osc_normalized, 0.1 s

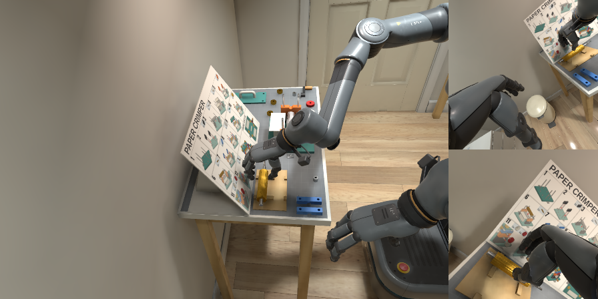R 692 146 878, 11 -1 -99, 99 -5 11, 39, tips 17 19 123, 26 74 124, 6 75 125, -15 76 121. L 479 427 997, 0 0 -100, -100 -1 0, 96, tips 17 13 122, 29 -106 123, 6 -107 125, -18 -107 121. Base. Camera 642 777 1609, 17 -70 -69, -99 -10 -14

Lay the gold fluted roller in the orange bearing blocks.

[-0.001, 0.000, -0.031, -0.003, -0.003, 0.000, 0.17, 0.000, 0.000, 0.000, 0.000, 0.000, 0.000, 0.000, 0.000, -0.007, 0.000, 0.000, 0.000, 0.000, 0.000, 0.000, 0.000, 0.000, 0.000, -1.00, 0.000, 0.000, 0.000, 0.000, 0.000, 0.000, 0.000, 0.000, 0.000, 0.000, 0.000, 0.000, 0.000, 0.000, 0.000]
